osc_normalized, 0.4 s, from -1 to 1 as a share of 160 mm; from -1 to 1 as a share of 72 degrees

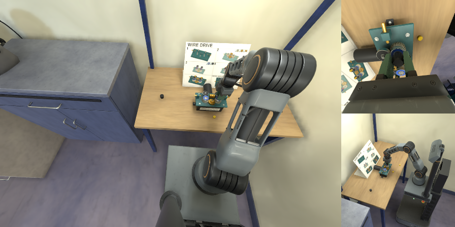R 498 -94 131, 0 0 -100, -100 -7 0, 26. Base. Head 5 60. Camera 7 172 716, 50 4 -86, 8 -100 0

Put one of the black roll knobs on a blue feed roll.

[-0.001, -0.001, -0.002, 0.001, 0.003, -0.654, 0.61, 0.000, 0.000, 0.000, 0.000, 0.000]
